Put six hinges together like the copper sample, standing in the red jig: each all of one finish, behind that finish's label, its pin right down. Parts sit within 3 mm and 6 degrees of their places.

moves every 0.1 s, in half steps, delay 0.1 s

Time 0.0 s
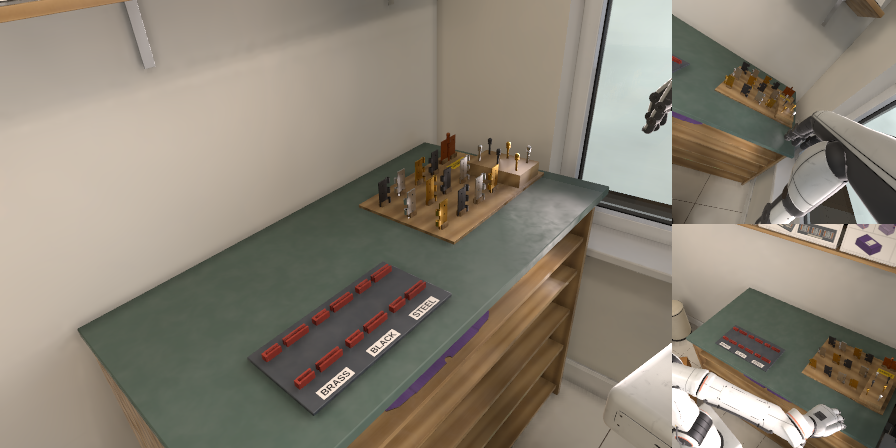C531 R662606474499600499449500586136t521485675i530648677m506649678r482650673l460647646e632518362

hold
B504497500
B514490500
B526480500
R500502506 B536473500
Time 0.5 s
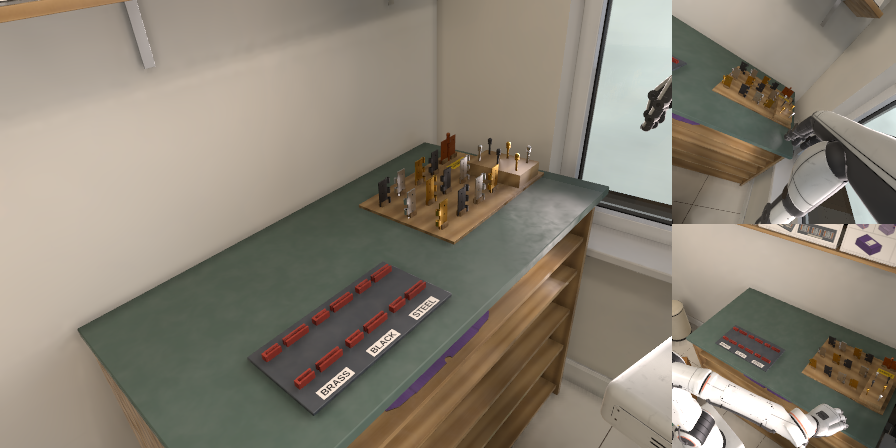C531 R662606476500600500449500586136t521484675i530648677m506649678r482650673l460647646e632518365

B540470500
B539471500
B533475500
B523483500
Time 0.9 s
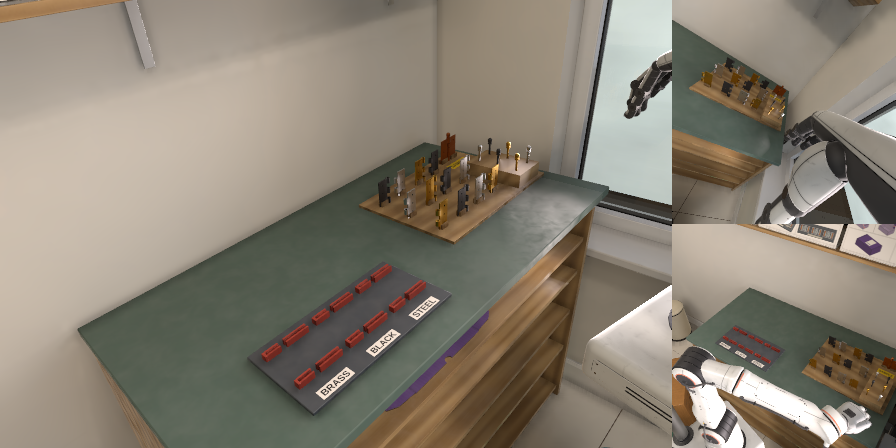C531 R665606501499600499449500586136t521484675i530648677m506649678r482650673l460647646e635518386

hold
hold
hold
hold
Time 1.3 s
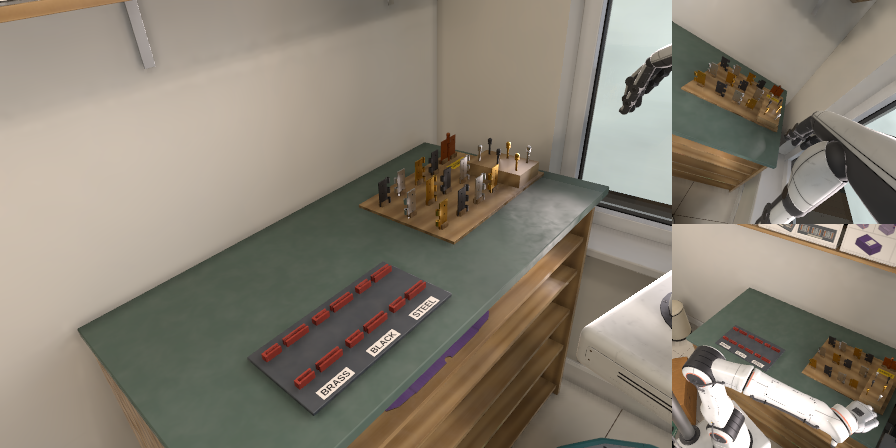C531 R666606505499600499449500586136t521484675i530648677m506649678r482650673l460647646e636518393

hold
hold
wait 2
Rr500498500
Ri502500500m501500500r500472500l501489505
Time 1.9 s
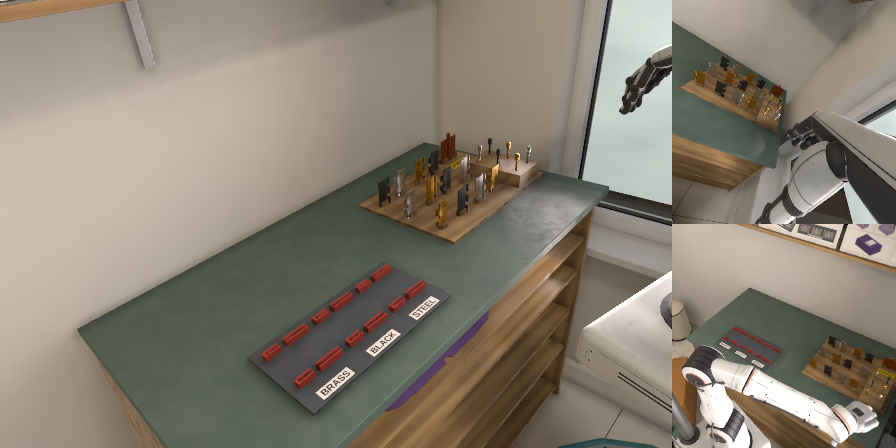C531 R666606505499600499449500586136t521484675i530648677m506649678r482650673l460647646e636518393

Ri503500500m502500500r501427480l505450508
Ri503500500m503500500r503413438l510414480
Rr503442426l509423439
Rr502481445l506460437
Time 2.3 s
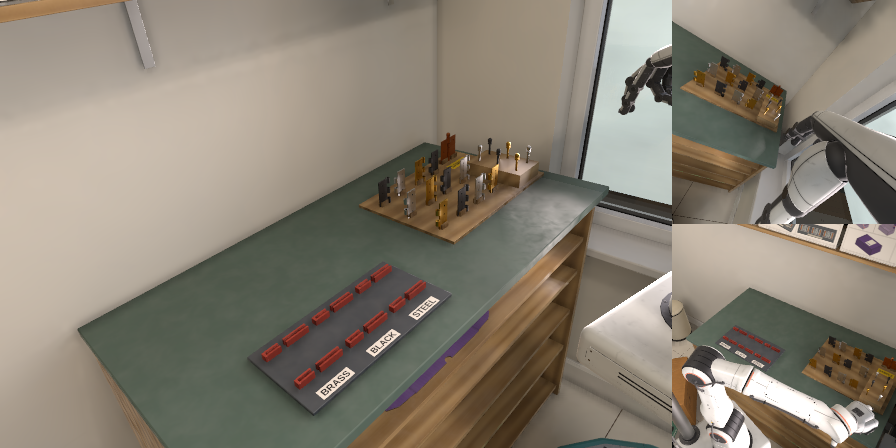C531 R666606505499600499449500586136t521484675i533648677m508649678r484563632l467574642e636518393

Rr501499479l500495459
Rr501500494l501501491
R498500500t500502501i500494501m500497500l500502495
R487502503t500508501i500489501m500492500
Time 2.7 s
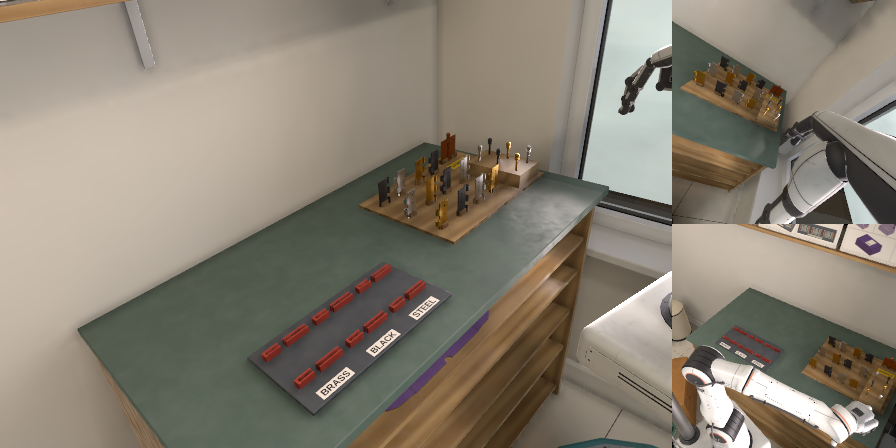C531 R666606505499600499449500586136t521484675i533648677m509649678r486557595l470554588e636518393

R469506509t500512502i501486501m500488500l500501497
R442510516500498500500t500514501i501489500m500488500
R422514522502496500500i500489500m500488500
R407516526504496501500t500505500i500489500m500488500
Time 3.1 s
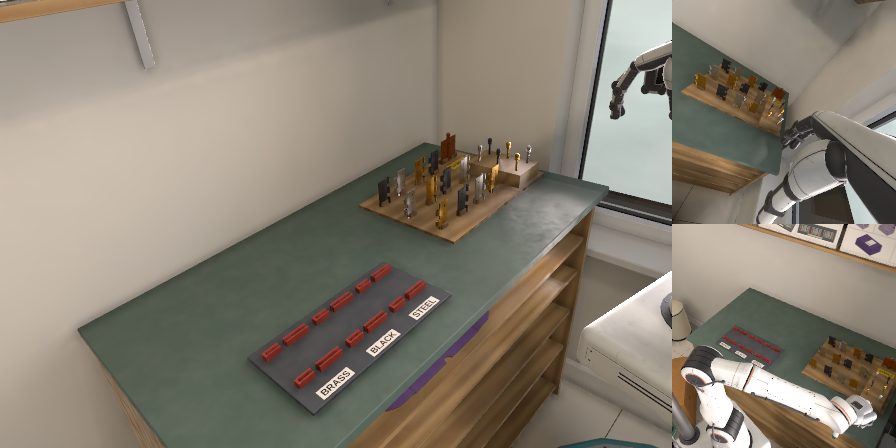C531 R657608508499600499448501586116t521497677i534632678m509636678r486557594l470555585e635518392

R400516528504494501500i500489500m500488500
R398518528503492503500t500501498i500489500m500488500
R400518528503494503500t500507499i500489500m500488500
R400518528505494503500t500511500i500489500m500488500
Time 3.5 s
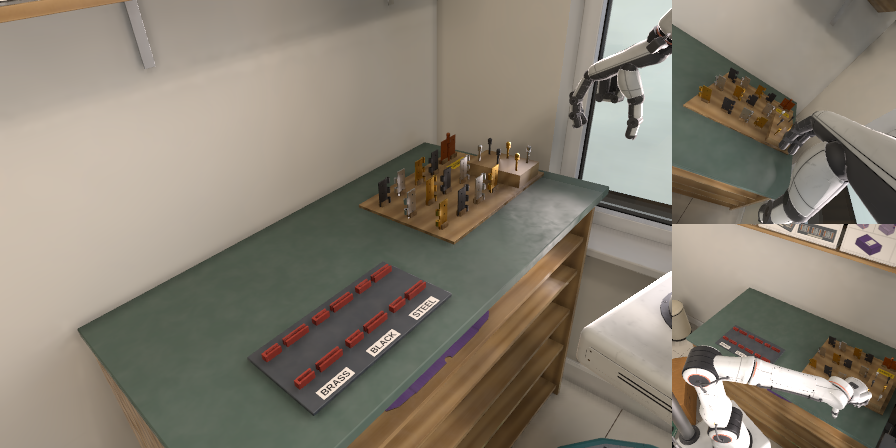C531 R635612514499600500445500583096t522502677i534618678m509620678r486557594l470555585e635518392

R398518528505494503500t500511500i500488500m500488500
R398516530505494505500t500512500i500488500m500488500
R398516530505492505500t500511500i500487500m500488500
R400518528505492503500t500511500i500487500m500488500
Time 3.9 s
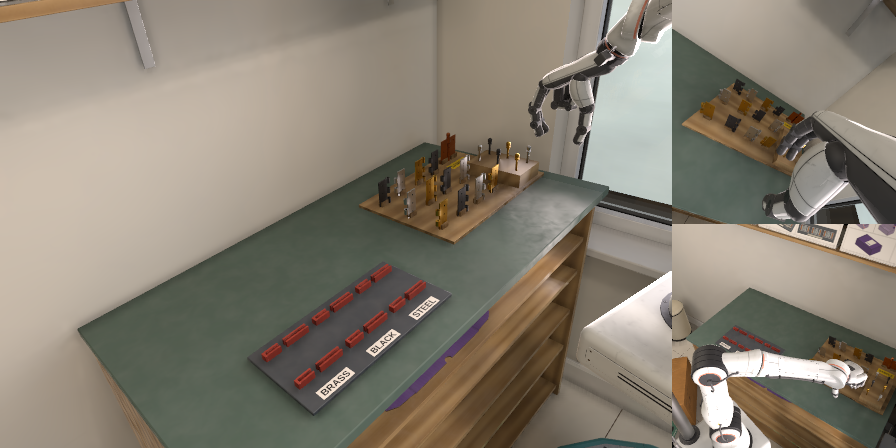C531 R612617520498600501441498581067t522516677i534603678m509605678r486557594l470555585e636518397

R398518528505494503500t500511500i500488500m500488500
R398516530505494505500t500511500i500493500m500489500
R398518528505494505500t500512500i500496500m500495500
R400518528505494503500t500512500m500497500
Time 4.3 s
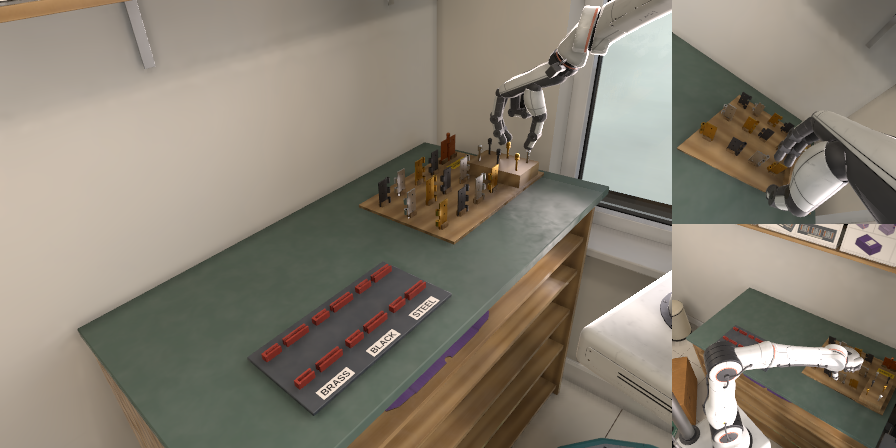C531 R590621526497600502436496577039t522529677i534590678m509590678r486557594l470555585e634519406

R400516528505494503500t500512500
R400516528505494505500t500504499i500498499m500497499r500500499
R400516528505494505500t501514496i499492497m500492497r500500496l500501497
R402516527503494503500t499503500i500501500m501500500r499500500l501500500
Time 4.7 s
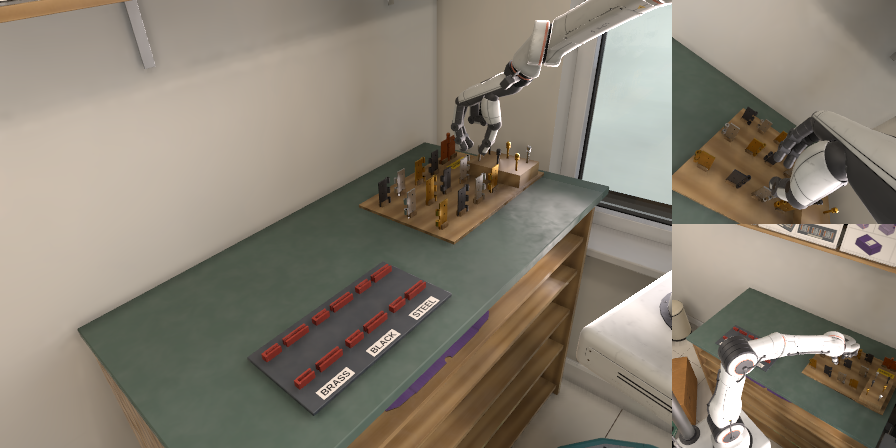C531 R568625533496600504433494574025t522541676i534587678m509588678r486557594l470555585e628522417

R407518526503494503500t500510498i499497499m500497499r500500499l500500499
R420522523t501515496i499495498m500495498r500501497l500501497
R433528518t500499500i500501500m500501500r500500501l500500501
R453540513t499492503i501505502m500505502
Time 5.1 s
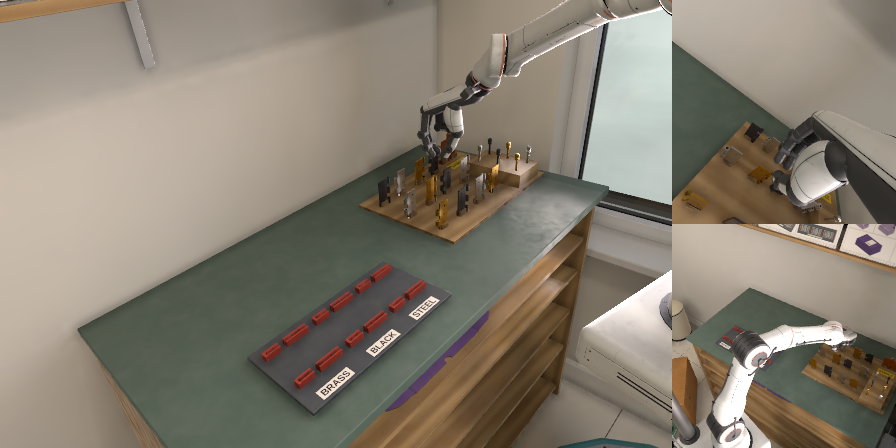C531 R548631538496600504430494572004t523556673i532581676m509582675r486557591l469556582e620527428

R469548509l500500502
R484546506l500500501
R495534503i500501500
R500522500
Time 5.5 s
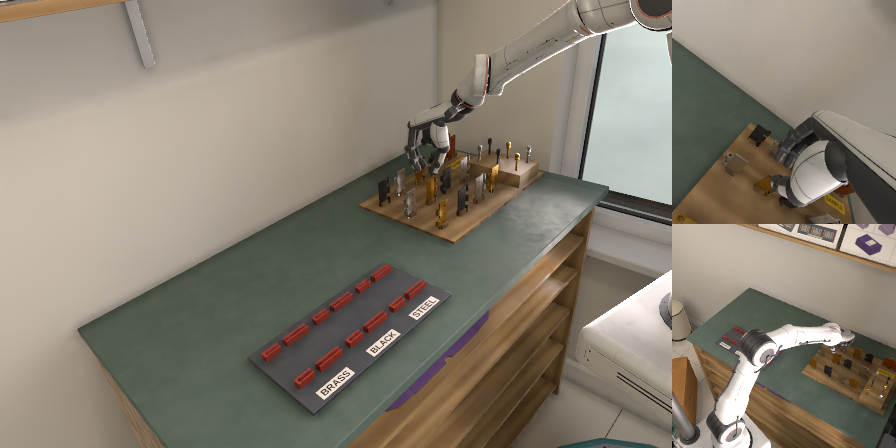C531 R542641540495600505431493572023t521544677i534588678m509588678r486557594l469556585e614531434

R500510498501500502500l501500500
R502504499
hold
hold
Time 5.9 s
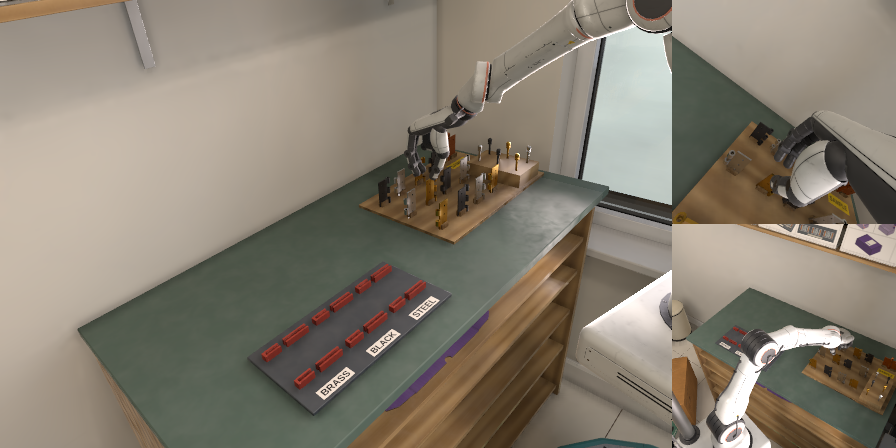C531 R542643540494600505431492572023t521544677i534589678m509588678r486557594l470556585e614532435

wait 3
R503498497
R503496497
hold
hold
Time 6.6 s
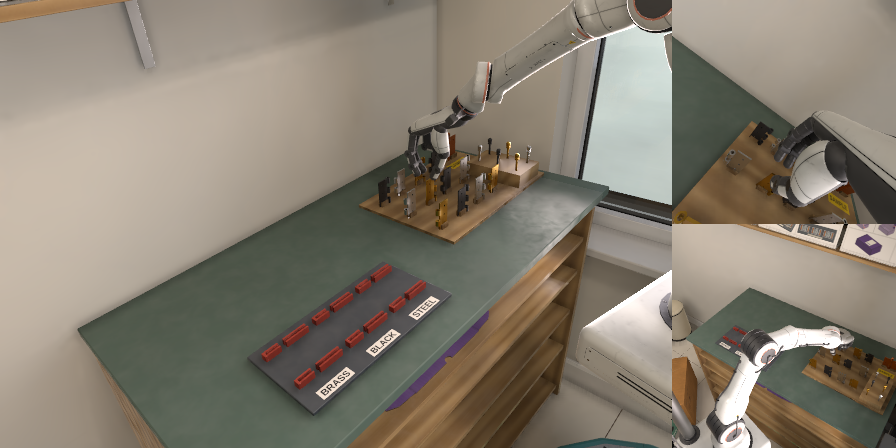C531 R542643540494600505431492572023t521544677i534589678m509588678r486557594l470556585e614532435

hold
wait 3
R508510500t500506500i500495500m500495500
R514522501500500498500
R512528501t500506500i500495500m500495500
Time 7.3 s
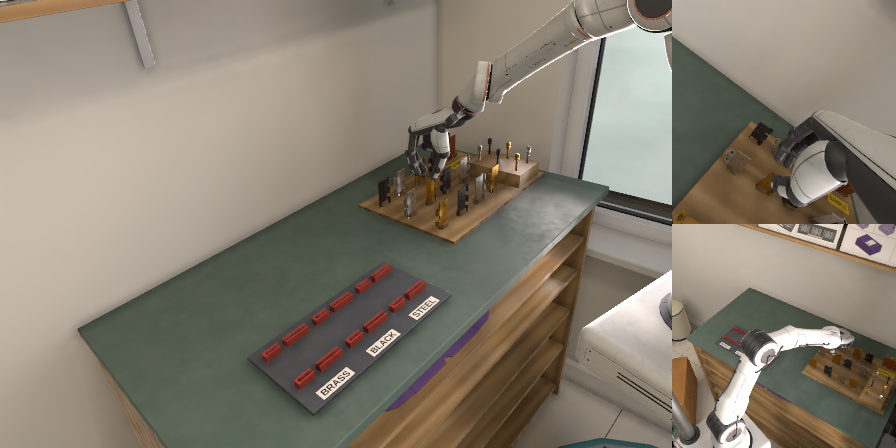C531 R542644540494600506431492572021t521545677i534588678m509588678r486557594l470556585e614532435

R506526500t500506500i500494500m500495500
R502518499t500506500i500495500m500495500
R502510499t500506500i500494500m500495500
Rt500506500i500494500m500495500
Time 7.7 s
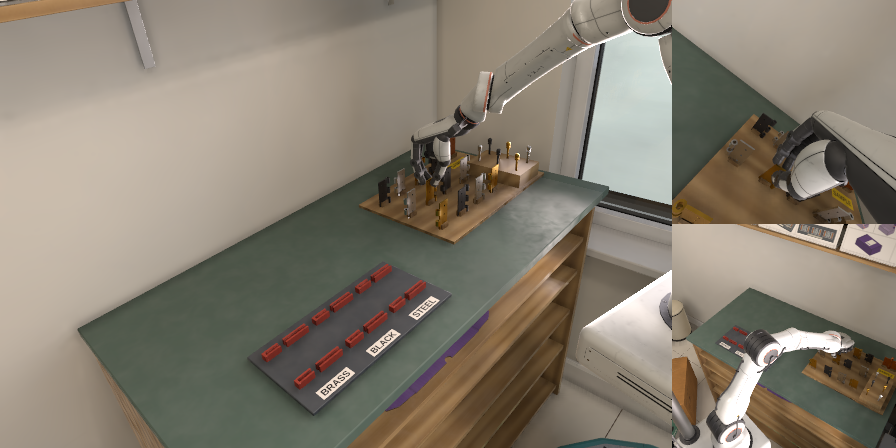C531 R544650540495600505431493572006t521553677i534580678m509580678r486557594l470556585e613534438

Ri500494500m500495500
Rt500505498i499498499m500498499
R500500498t501513495i498495497m500496497r500501496l500500497
Rt502521492i498492496m499493495r500500496l501500496
